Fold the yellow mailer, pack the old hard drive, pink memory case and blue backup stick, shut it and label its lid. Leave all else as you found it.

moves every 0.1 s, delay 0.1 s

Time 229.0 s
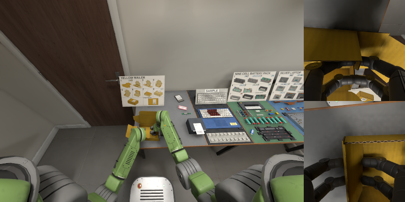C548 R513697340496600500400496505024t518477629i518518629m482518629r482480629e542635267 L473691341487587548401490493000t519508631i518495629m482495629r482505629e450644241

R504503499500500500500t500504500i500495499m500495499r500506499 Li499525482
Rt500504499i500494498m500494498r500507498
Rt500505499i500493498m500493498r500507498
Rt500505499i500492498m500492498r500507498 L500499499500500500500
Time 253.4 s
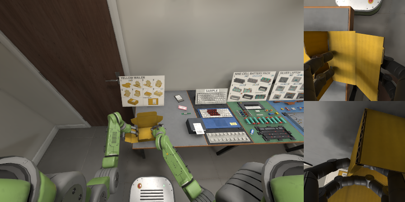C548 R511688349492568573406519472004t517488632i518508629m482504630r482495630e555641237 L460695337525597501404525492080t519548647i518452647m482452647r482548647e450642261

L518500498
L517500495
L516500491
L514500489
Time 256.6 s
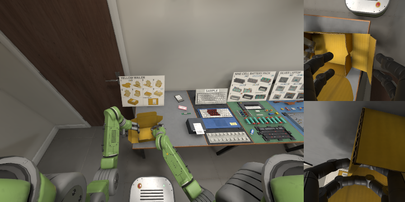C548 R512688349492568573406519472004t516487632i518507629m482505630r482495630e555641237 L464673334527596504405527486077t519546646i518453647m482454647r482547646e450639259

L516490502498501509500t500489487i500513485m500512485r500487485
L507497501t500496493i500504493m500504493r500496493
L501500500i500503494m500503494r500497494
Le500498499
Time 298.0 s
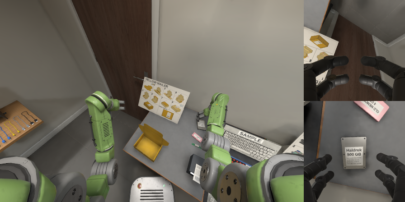C548 R609678361499600500402499520083t519450647i518550647m482550647r482450646e574619292 L442627356495582557400500492019t519518630i518482630m482483630r482517630e449631266

hold
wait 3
R499499498
hold
hold
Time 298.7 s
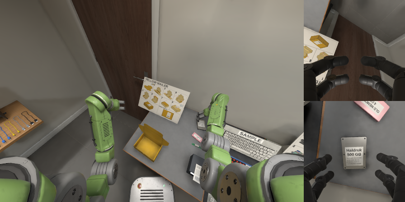C548 R609678360500600500402500520083t519450647i518550647m482550647r482450646e574619291 L442627356495582557400500492019t519518630i518482630m482483630r482517630e449631266

hold
R499514499
R499530499
R499535499
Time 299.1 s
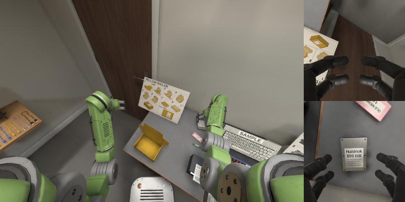C548 R609683360499600500402499520083t519450647i518550647m482550647r482450646e574619292 L442627356495582557400500492019t519518630i518482630m482483630r482517630e449631267

R500531500
R499523499
R499513499
R499505499
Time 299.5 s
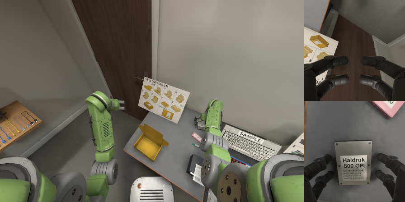C548 R608695360499600500402499520083t519450647i518550647m482550647r482450646e574622292 L442627355495582557400500492019t519518630i518482630m482483630r482517630e449631266

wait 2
R500500499
Rt500503500i500498500m500497500r500504500
Rt500509500i500492500m500492500r500509500
Rt500512500i500488500m500488500r500513500
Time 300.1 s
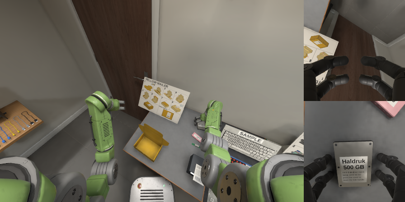C548 R609695360500600500402500520083t519451647i518550647m482549647r482450646e574622292 L442627356495582557400500492019t519518630i518482630m482483630r482517630e449631267

Ri500488500m500488500r500513500
Rt500493500i500495500m500495500r500505500
Rt500502500i500495500m500495500r500505500
Rt500511498i500485498m500485498r500515498
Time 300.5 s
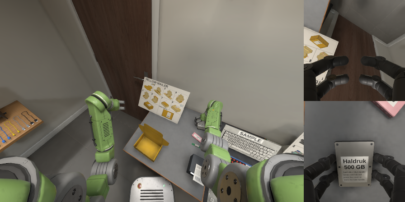C548 R609695360500600500402500520068t519458647i518542647m482542647r482459646e574622292 L442627356495582557400500492019t519517630i518482630m482483630r482517630e449631267

Rt500520497i500475496m500475496r500525496
Rt500519497i500473495m500472495r500528495
Rm500473494
Rt500517497
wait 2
R499496499
R499490499
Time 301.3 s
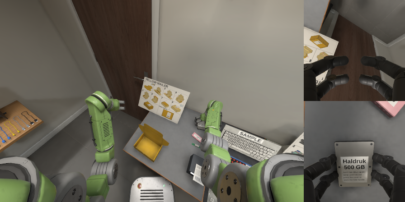C548 R609695360500600500402500520064t519461646i518541646m482540646r482460646e574622292 L442627356495582557400500492019t519518630i518482630m482483630r482517630e449631267

R500479499
R499470498
R494462494
R486458489
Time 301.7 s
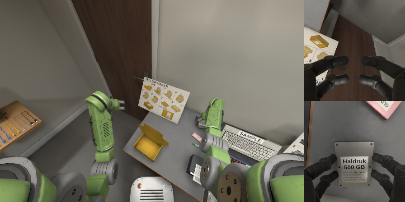C548 R608688360500600500402500520064t519461646i518541647m482540646r482460646e573622291 L442627355495582557400500492019t519518630i518482630m482483630r482517630e449631266

R478460486
R470465485
R462473485
R456480486499501500500
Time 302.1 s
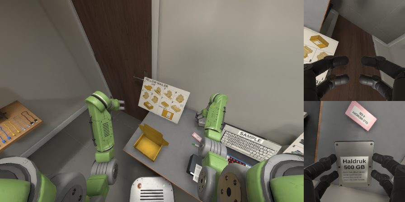C548 R598670354500600501402500520064t519461646i518541647m482540646r482460646e566622283 L442627356495582557400500492019t519518630i518482630m482483630r482517630e449631267

R453483486
R452483486499501501500
R452483485499501501500
R453483485499502501500
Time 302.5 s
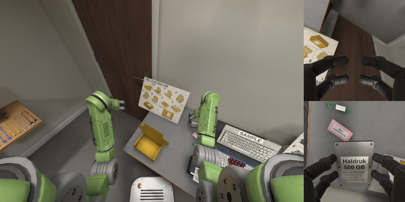C548 R581664349501600501402500522064t519461646i518541647m482540646r482460646e560623277 L442627356495582557400500492019t519518630i518482630m482483630r482517630e449631267

R453484485
R456485486
R472490491
hold
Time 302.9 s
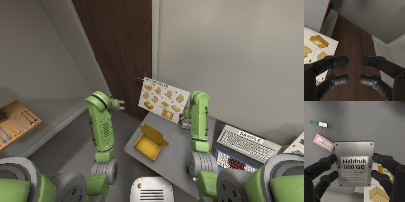C548 R562657343500600501403500523064t519461646i518541647m482540646r482460646e553621271 L442627356495582557400500492019t519518630i518482630m482483630r482517630e449631267

Re499483495
hold
R500499499
R499499498500501500500
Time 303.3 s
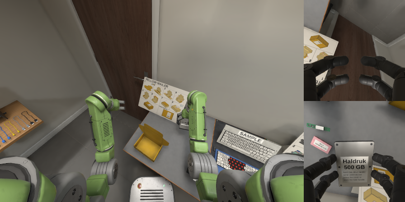C548 R559657343500600500403500523064t519461646i518541647m482540646r482460646e552620270 L442627356495582557400500492019t519518630i518482630m482483630r482517630e449631267

B497501497
R500499499 B486506488
B472512475
B460518463
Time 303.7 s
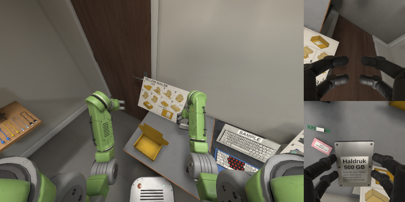C549 R559657342500600499403500524064t519461646i518541647m482540646r482460646e552620268 L442627355495582556400499492019t519518630i518482630m482483630r482517630e449630265

B452521455
B448523452
R498498498 B449523453
B455521458
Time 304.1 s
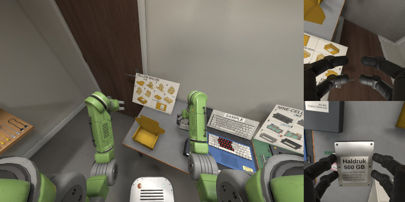C548 R559656343500600500403500524064t519461646i518541647m482540646r482460646e551620268 L442626355495582557400500492019t519518630i518482630m482483630r482517630e448631266

B465516467
B479509479
hold
hold
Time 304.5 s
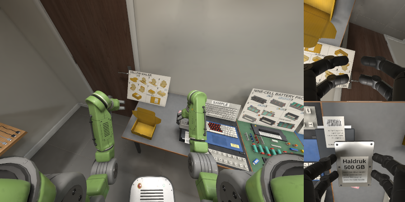C548 R560656344500600501403500524064t519461646i518541647m482540646r482460646e553621273 L443626357495582557400500492019t519517630i518482630m482483630r482517630e450631270

hold
hold
hold
hold
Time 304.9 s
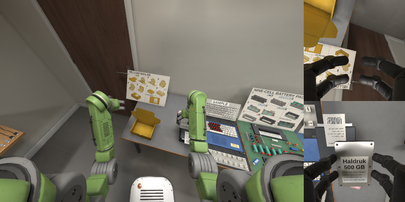C549 R559657342500600499403500524064t519461646i518541647m482540646r482460646e552620269 L442627355495582556400499492019t519518630i518482630m482483630r482517630e449631265

hold
hold
hold
hold
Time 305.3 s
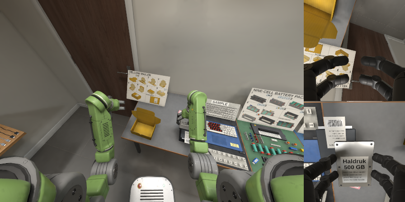C548 R559656343500600500403500524064t519461646i518541647m482540646r482460646e553620271 L442627356495582557400500492019t519517630i518482630m482483630r482517630e450631268

R484503485e495501485
R467506470500501500500e491501468 Le500500499
R457508467500502500500
R453509474
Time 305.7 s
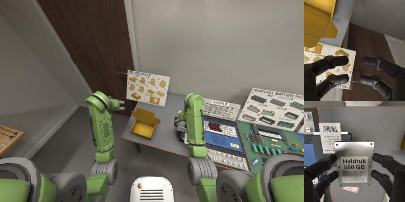C548 R552659336500600500403500525064t519461646i518541647m482540646r482460646e550621263 L442628355495582557400500492019t519518630i518482630m482483630r482517630e449631266

R451511483500501500500
R450513488
R450513488499502501500
R450512487
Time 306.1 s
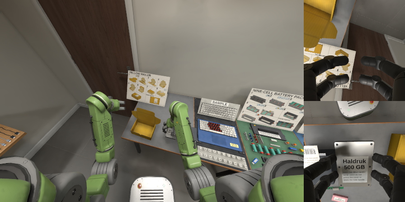C548 R532664329501600500404501527064t519461646i518541647m482540646r482460646e547626258 L442628356495582557400500492019t519518630i518482630m482483630r482517630e449631267

R450510491500501501500
R449509497500501501500
R449508507500502501500
R451507516
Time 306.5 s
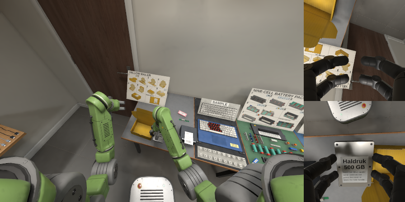C548 R511669326501600500404501529064t519461646i518541647m482540646r482460646e542630260 L442628356495582557400500492019t519518630i518482630m482483630r482517630e449631267

R454505525500501502500
R457503531500501502500
R459501533501502501500
R462500531
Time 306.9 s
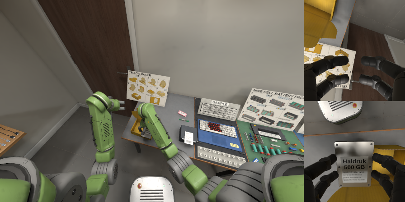C548 R489672337501600499405501531064t519461646i518541647m482540646r482460646e528628277 L442628356495582557400500492019t519518630i518482630m482483630r482517630e450631266

R477499519
R492498506
hold
hold
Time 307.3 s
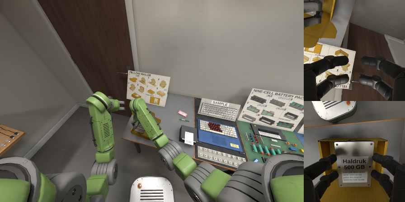C548 R481672344501600499405501532064t519461646i518541647m482540646r482460646e524626282 L442628355495582557400500492019t519518630i518482630m482483630r482517630e450631266

hold
hold
R501499501
R502500501
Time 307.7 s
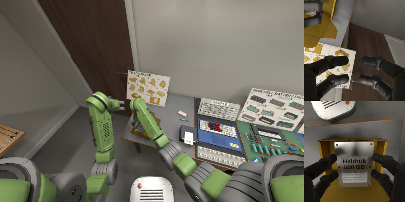C548 R481672344500600500405500532064t519461646i518541647m482540646r482460646e524626282 L442628356495582557400500492019t519518630i518482630m482483630r482517630e449631267

hold
hold
hold
R505513504500501501500
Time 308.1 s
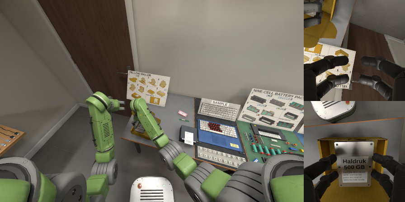C548 R481672344500600500405500532064t519461646i518541647m482540646r482460646e524626282 L442628356495582557400500492019t519518630i518482630m482483630r482517630e450631266

R509528509500502501500
R507534507
R503532502
R501530499501500500500
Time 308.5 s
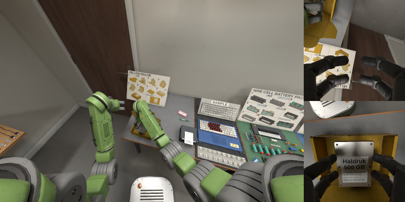C548 R483684347500600499406500534064t519461646i518541647m482540646r482460646e525629283 L442628356495582557400500492019t519518630i518482630m482483630r482517630e450631266

R500527498
R500521498
R501515498
hold
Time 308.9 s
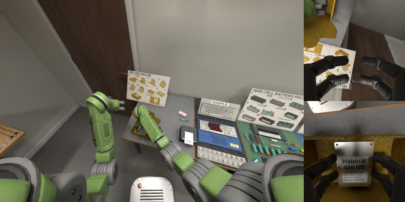C548 R483695347500600500406500534064t519461646i518541647m482540646r482460646e526630282 L442628356495582557400500492019t519517630i518482630m482483630r482517630e450631266

R501502499t500513498i500480497m500480497r500521496
R501500499t500504500i500493500m500493500r500507500
Rt500499500i500501500m500501500r500499500
Rt500499500i500501500m500501500r500499500
Rt500498500i500502500m500501500r500498500
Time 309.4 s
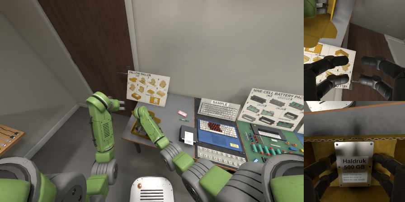C548 R483696347500600500406500533067t519459647i518542647m482542647r482459646e526630282 L442628356495582557400500492019t519518630i518482630m482483630r482517630e450631267

Rt500498500i500502500m500502500r500498500
Rt500494500i500505500m500505500r500495500
Ri500507500m500507500r500493500
Rr500493500
Ri500505500m500505500r500495500
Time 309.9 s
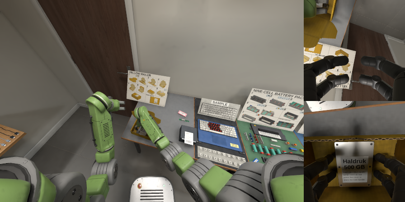C548 R483696347500600500406500534079t519453647i518548647m482547647r482453646e526630282 L442628356495582557400500492019t519518630i518482630m482483630r482517630e450631267

Ri500502500
hold
Rm500501500
Ri500499500m500500499
Rm500498500r500500501
R501496499m500497500
R501477499i500498500
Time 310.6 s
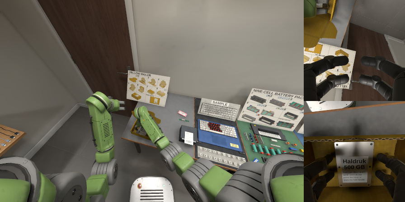C548 R483695347500600500406500534081t519452647i518550647m482549646r482450647e526630282 L442628356495582557400500492019t519518630i518482630m482483630r482517630e450631266

R501456499i500498500r500502500
R500447495
R502448489500498500500t500501500i500498500m500497500r500501499
R515456482499493500500t500507500i500492500m500492500r500506500
